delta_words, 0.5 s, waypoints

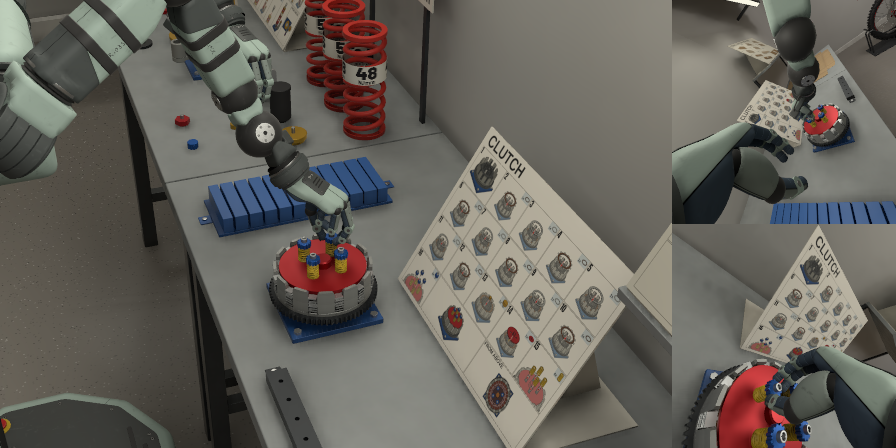R -17 935 1319, 5 100 -2, 94 -6 -33, 13, tips 12 26 104, 19 54 105, 5 51 105, -9 36 46. L -153 801 1534, 4 97 -26, -76 20 62, 29, tips 13 -18 105, 20 -60 105, 5 -60 106, -8 -34 55. Base. Camera 1054, -1 57 82, 100 1 0

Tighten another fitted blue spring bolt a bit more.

R away 2 cw 2 open 2t500498500i500502500m500501500r500500500 L right 0 tipaway 0 close 1t500500500i500500500m500500500r500500499 B500500500
